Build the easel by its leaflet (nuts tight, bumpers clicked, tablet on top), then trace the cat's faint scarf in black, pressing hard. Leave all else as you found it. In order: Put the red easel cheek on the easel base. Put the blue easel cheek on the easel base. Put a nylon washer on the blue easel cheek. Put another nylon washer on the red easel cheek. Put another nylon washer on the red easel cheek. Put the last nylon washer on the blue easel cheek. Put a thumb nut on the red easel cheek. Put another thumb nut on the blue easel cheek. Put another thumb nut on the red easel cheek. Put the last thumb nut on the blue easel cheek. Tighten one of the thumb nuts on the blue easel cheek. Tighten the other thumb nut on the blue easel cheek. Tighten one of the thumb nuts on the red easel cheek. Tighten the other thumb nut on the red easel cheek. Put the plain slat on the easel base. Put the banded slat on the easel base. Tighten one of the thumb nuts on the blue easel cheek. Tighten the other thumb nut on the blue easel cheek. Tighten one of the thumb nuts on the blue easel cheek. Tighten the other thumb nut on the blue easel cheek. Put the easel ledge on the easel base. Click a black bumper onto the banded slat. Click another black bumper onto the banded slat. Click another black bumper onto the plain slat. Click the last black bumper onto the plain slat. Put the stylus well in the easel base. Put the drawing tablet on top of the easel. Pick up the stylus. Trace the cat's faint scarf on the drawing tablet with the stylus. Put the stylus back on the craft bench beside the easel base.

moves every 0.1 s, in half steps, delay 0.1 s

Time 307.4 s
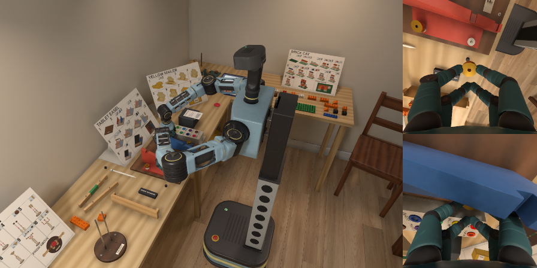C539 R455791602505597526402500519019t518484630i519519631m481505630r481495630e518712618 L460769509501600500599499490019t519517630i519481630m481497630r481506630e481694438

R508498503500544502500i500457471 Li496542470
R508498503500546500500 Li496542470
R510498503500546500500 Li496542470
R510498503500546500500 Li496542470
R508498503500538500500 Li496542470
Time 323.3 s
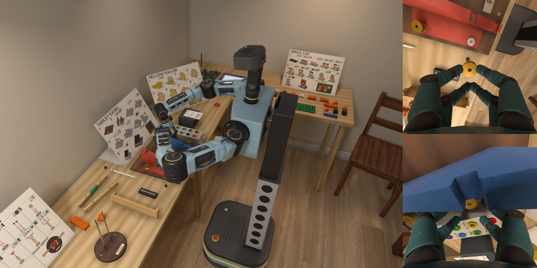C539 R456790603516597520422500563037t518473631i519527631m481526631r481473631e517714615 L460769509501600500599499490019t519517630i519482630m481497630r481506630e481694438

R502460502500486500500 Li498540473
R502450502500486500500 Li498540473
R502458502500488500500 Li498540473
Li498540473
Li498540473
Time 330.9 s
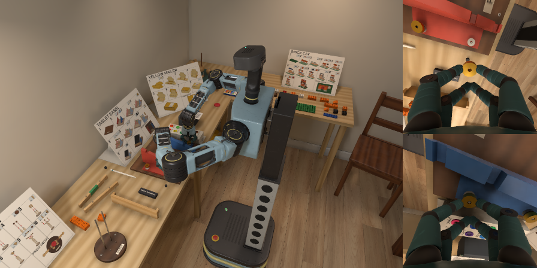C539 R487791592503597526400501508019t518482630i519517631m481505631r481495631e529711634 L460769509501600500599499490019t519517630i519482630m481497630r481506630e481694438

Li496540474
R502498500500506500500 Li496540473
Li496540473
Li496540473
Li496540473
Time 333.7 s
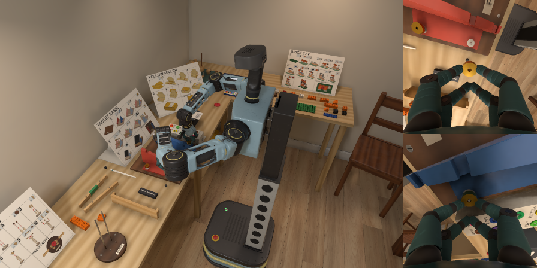C539 R490791592517596521421500562016t517484629i519516630m481505631r481495631e529714633 L461769510500600500599500490019t519517630i519482630m481497630r481506630e481694438

R494496477498528502500 Li496540473
R494496477498530502500 Li496540473
R492496477498524502500 Li496540474
Li496540474
R490494481 Li496540474
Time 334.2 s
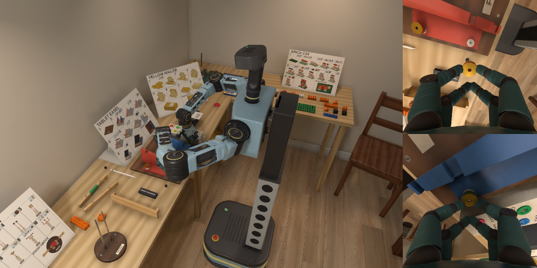C539 R491791591520596518432500574015t517485629i519515630m481505631r481495631e529715633 L461768510500600500599500490019t519517630i519482630m481497630r481506630e481694438

Li496540473
Li496540473
Li496540474
R498498496500500500500 Li495540474
Li495540474
Li495540473
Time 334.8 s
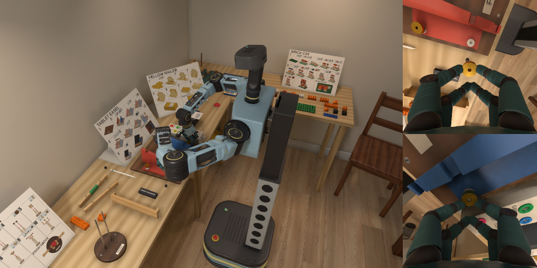C539 R492791592521596518434500575012t517486629i519514630m481504631r481495631e530715633 L461769509500600500599500490019t519517630i519482630m481497630r481506630e481694438

R493498489 Li495540473
Li495540474
R491498487t500518490i500470480m500466474r500534474 Li495540474
R488496481498498504500t500507497i500488494m500486492r500514492 Li495540474
R482496476495496506500t500499500i500501500m500502500r500498500 Lt501472485i495540474
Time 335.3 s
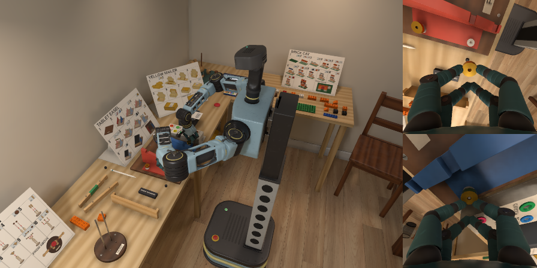C539 R492791592522596519434500575008t518487628i519512630m481504630r481495631e530715634 L461769509500600500599500490019t519517630i519482630m481497630r481506630e481694438

R482494476493494505500t501497500i500503500m500505500r500495500 Li495540474
R484494478t501496500i500502499m500507500r500494500 Li495540473
R491496487498494502500t501489501i500507499m500520500r500480500 Li495540473
R500498496500494502500t501486501i500507499 Lt499472485i495540473
R504500500500492502500t500490502i500508500 Li495540473
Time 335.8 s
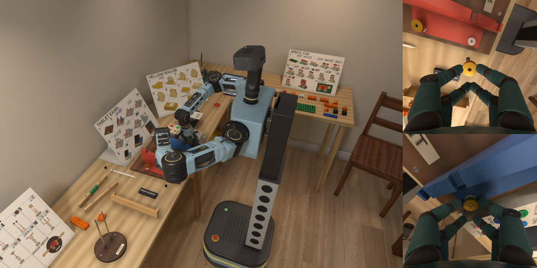C539 R489791588519597517431500573030t518476630i519523631m481517631r481482631e529715633 L460769508501600500599499490019t520517630i519482630m481497630r481506630e481694438

R506500505500494500500t500500501i500503500r500494500 Li496540474
R502496502500494500500t500504501i500500501 Li496540474
R500492502500494500500t500504500 Li496540474
R500482500500492500500i500499500r500501500 Li496540473
R502472502500490500500m500499500 Li496540473
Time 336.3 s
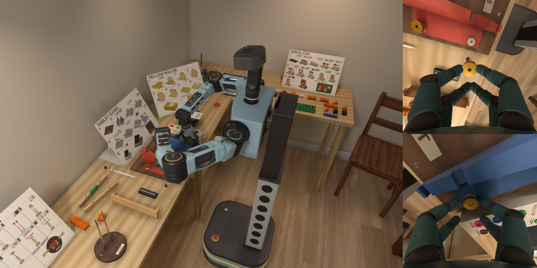C539 R489790589518597518428500569037t519474631i519527631m481527631r481473631e529715633 L460769509501600500599499490019t519517630i519482630m481497630r481506630e481694438

R502458502500488500500 Li496540474
R502452502500486500500 Li496540474
R502460500500488500500 Li496540474
Li496540474
Li496540474
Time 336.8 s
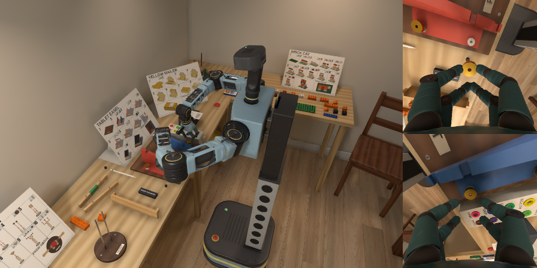C539 R489782589516597520422500563036t519474631i519526631m481526631r481474631e529712634 L460769509501600500599499490019t519517630i519482630m481497630r481506630e481694438

Li496540474
R502500502 Li496540474
Li496540474
R504486504 L503506508500504500500i496540474
R505456511 L504522522498514500500i496540474
R505440515 L506544539498526502500i496540474
R503452510 L507562549496538502500i496540474
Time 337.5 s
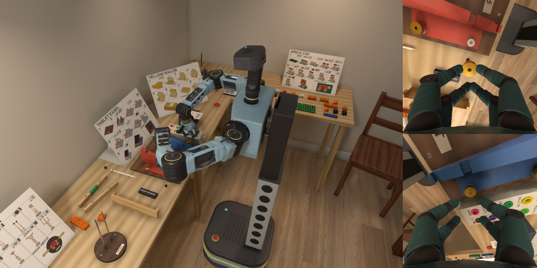C539 R489778590516597520422500563036t519474631i519526631m481526631r481474631e531709636 L460771511501600500599499485019t519517630i519482630m481497630r481506630e478695441

R503478506 L507572547498538502500i496540474
L507572533498528502500i496540474
L506560519500516502500i496540474
L505536507i496540474
Li496540474
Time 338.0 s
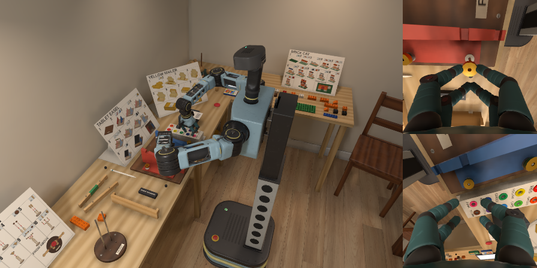C539 R489774591516597520422500563036t519474631i519526631m481526631r481474631e531708637 L461784518500600497594499466019t519517630i519482630m481497630r481506630e474699450

Li496540474
Li496540474
Li496540474
Li496540474
Li496540474
Li496540474
Li496540474
Li496540474
Li496540474
Li496540474
L502498502i496540474
Li496540474
R500498500 Li496540474
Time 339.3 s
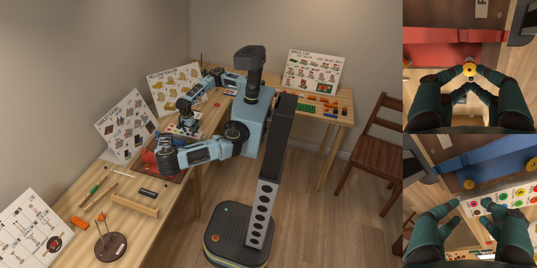C539 R490774591516597520422500563036t519474631i519526631m481526631r481474631e531708637 L461786519499600498594500465019t519517630i519482630m481497630r481506630e473700451

Li496540474
Li496540474
Li496540474
L502500500i496540474
L502504500i496540474
L504508500i496540474
L504512498i496540474
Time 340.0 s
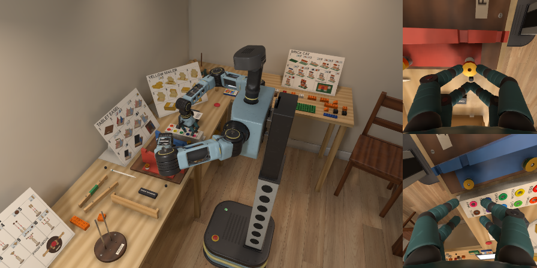C539 R489774591516597520422500563036t519474631i519526631m481526631r481474631e531708637 L461787519499600498594500465019t519517630i519482630m481497630r481506630e473701451

L504512498i496540474
L502512498i496540474e497500506
L502512500i496540474
L502514500i496540474
L502514500i496540474
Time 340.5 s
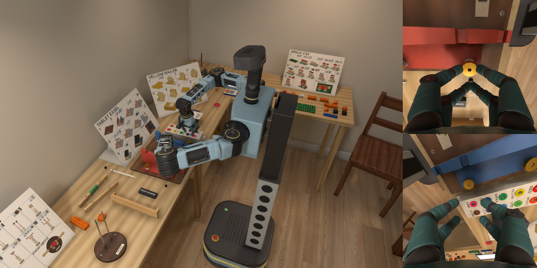C539 R489774591516597520422500563036t519474631i519526631m481526631r481474631e531708637 L461789518499600498594500465019t519517630i519482630m481497630r481506630e473701452

L502512500i496540474
L502508500i496540474
Li496540474
L502498500i496540474
Li496540473
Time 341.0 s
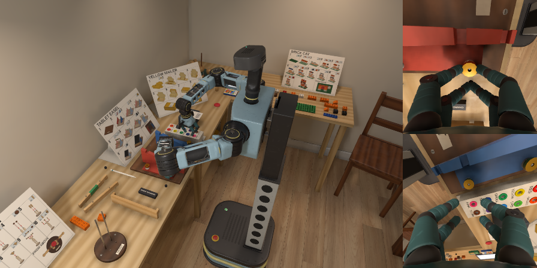C539 R489774591516597520422500563036t519474631i519526631m481526631r481474631e531708637 L461791518499600498594500465019t519517630i519482630m481497630r481506630e473702452

Li497540473
Li497540473
Li497540474
Li497540474
Lt500475487i498537477m500536470r500464472
Lt500488495i498519492m500519489r500481490
Lt500501500i500499500m500499500r500501500
Lt500502500i500497500m500497500r500502500
Lt500504500i500496500m500496500r500504500
L502500500t500512500i500488500m500481500r500518500
Lt500513500i500488500m500479500r500518500
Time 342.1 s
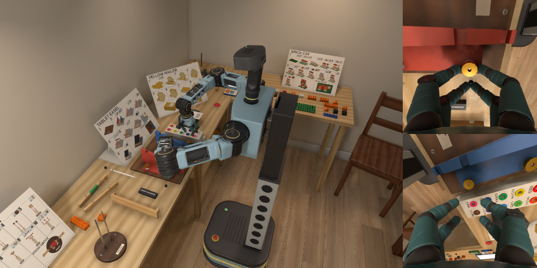C539 R489774591516597520422500563036t519474631i519526631m481526631r481474631e531708637 L461791519499600498594500465031t519523630i519476630m481490631r481513631e473702452

Lt499506501i500494501r500515500
Lt499499501i500501501
Lm500496500
hold
hold
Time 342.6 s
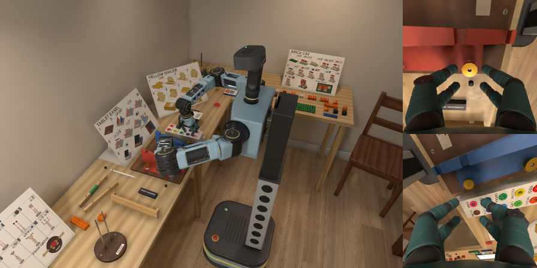C539 R489774591516597520422500563036t519474631i519526631m481526631r481474631e531708637 L461791519499600498594500465040t518528631i519472631m481473631r481528631e473702452

hold
Lm500487500r500512500
Lm500482501r500518501
Lm500482500r500518500
Lm500482499r500518499
Lm500482497r500518497
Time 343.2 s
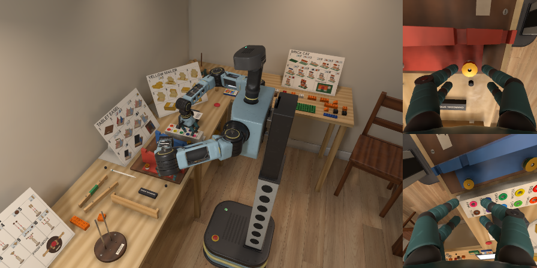C539 R489774591516597520422500563036t519474631i519526631m481526631r481474631e531708637 L461791519499600498594500465040t518528631i519472631m481456632r481544631e473702452

Lm500482496r500518496
Lm500483495r500517495
Lm500486496r500513496
Lm500490497r500510497
Lm500492498r500507498
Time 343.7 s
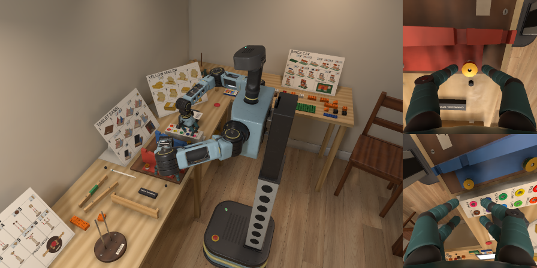C539 R489774591516597520422500563036t519474631i519526631m481526631r481474631e531708637 L461791519499600498594500465040t518528631i519472631m481431626r481569626e473702452

Lm500493498r500506498
Lm500493498r500506498
Lm500494497r500506498
Lm500494497r500505498
L496500502502500500500m500494497r500505498
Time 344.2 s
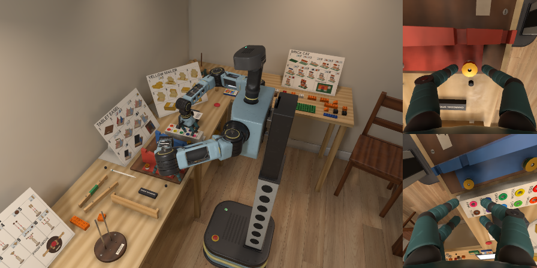C539 R489774591516597520422500563036t519474631i519526631m481526631r481474631e531708637 L461791519499600498594500465040t518528631i519472631m481421623r481577623e473702452

L485502505504500500500r500505498
L476502500m500496498r500505498
L473502489504500500500m500496498r500505498
L471500483m500496498r500505498
L465500487m500496498r500505497
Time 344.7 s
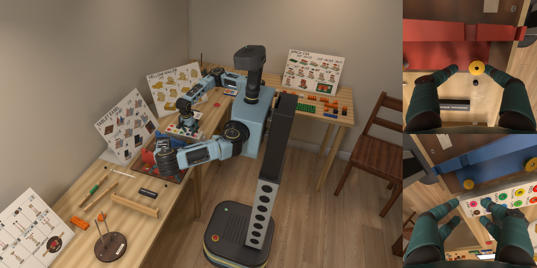C539 R489774591516597520422500563036t519474631i519526631m481526631r481474631e531708637 L458792518500600500594500465042t518531632i519472631m481415620r481584620e473702452

L464500499m500495497r500506496
L465498513m500495497r500505496
L473498526r500504497
L484498537
L500498540
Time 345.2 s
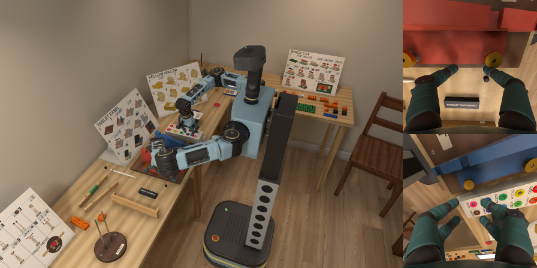C539 R489774591516597520422500563036t519474631i519526631m481526631r481474631e531708636 L450792519500600500593500464040t518528631i519472631m481408615r481592615e472703454

L516498540t501500500
L529498531m500500499
L538500518
L542500502e500498500
L541502488e503494488
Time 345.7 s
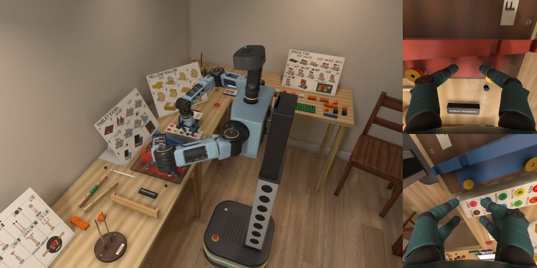C539 R489774591516597520422500563036t519474631i519526631m481526631r481474631e531708637 L454792525499600500594501465035t519523630i519472631m481408615r481592615e471704458

L533502473
L522502462
L504500456
L488500457
L475502467
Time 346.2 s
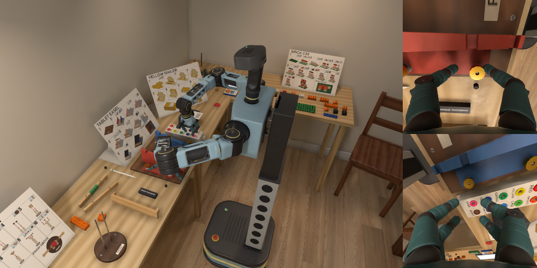C539 R490773591516597520422500563036t519474631i519526631m481526631r481474631e531708637 L458792519499600500594501465043t519531632i519472631m481408615r481592615e473703452

L466500481
L464500499
L467498513
L475498526
L484498537
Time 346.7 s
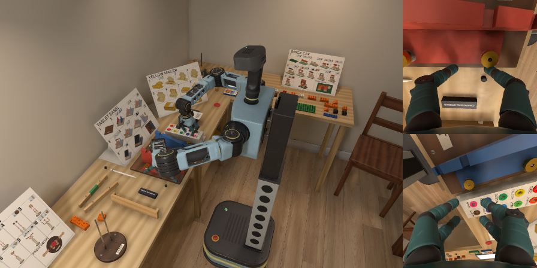C539 R489774591516597520422500563036t519474631i519526631m481526631r481474631e531708636 L451792517500600500593500464043t518531632i519472631m481408615r481592615e473703453

L500498542
L516498540
L531498531
L538500518e497498512
L542500502e500496500
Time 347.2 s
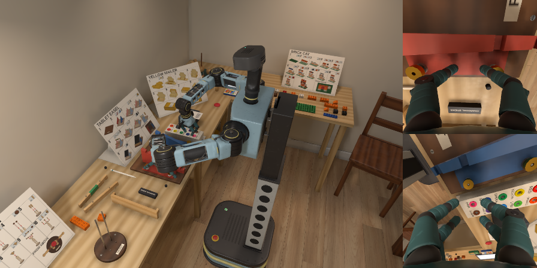C539 R489774591516597520422500563036t519474631i519526631m481526631r481474631e531708637 L452792525499600500594500465036t518524630i519472631m481408615r481592615e471704458

L540502486e503494488
L533502473
L522502462
L504500456
L488502457
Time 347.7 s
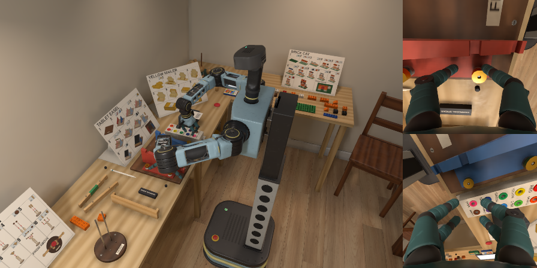C539 R490774591516597520422500563036t519474631i519526631m481526631r481474631e531708637 L459792521499600500594501465042t519530631i519472631m481408615r481592615e472702453

L475502467
L466500483
L464498499
L467498513
L475498526
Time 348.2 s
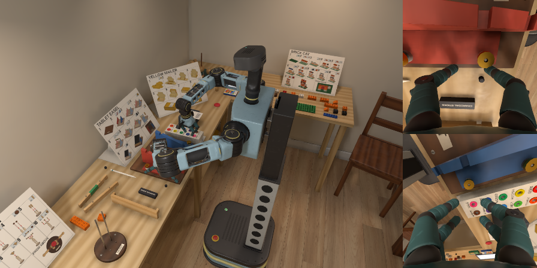C539 R489774591516597520422500563036t519474631i519526631m481526631r481474631e531708636 L453793517500600500594500465044t518532632i519472631m481408615r481592615e473703452

L484498537
L500498542
L516498540
L531498529
L539500516
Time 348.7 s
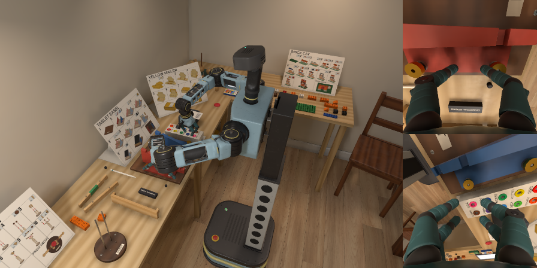C539 R489774591516597520422500563036t519474631i519526631m481526631r481474631e531708637 L451792524500600500594500465037t518525631i519472631m481408615r481592615e471703457

L542500502e500498500
L540502486e503496490
L533502473e506492480
L522502462
L504502456
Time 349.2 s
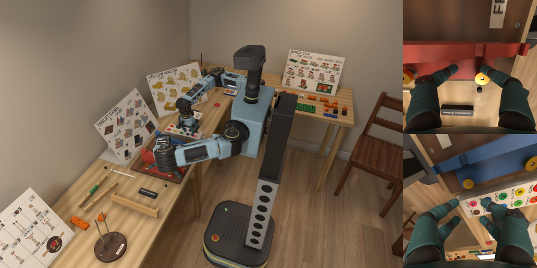C539 R490774591516597519422500563036t519474631i519526631m481526631r481474631e531708637 L458792524499600500594501465038t520526631i519472631m481408615r481592615e471703457

L488502457
L475500467
L466500483
L464498499
L467498513
